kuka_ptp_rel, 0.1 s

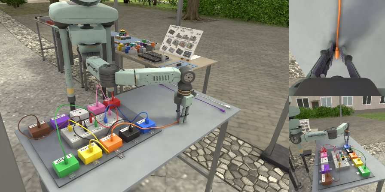R joints 1 95 -89 75 -86 92 -29, 715 367 19, 0 0 -100, -97 -24 0, 22. Torso joints 619. Base. Camera 1501 -171 628, -82 34 -46, 37 93 3

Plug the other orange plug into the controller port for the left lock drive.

GRIP(10.5)
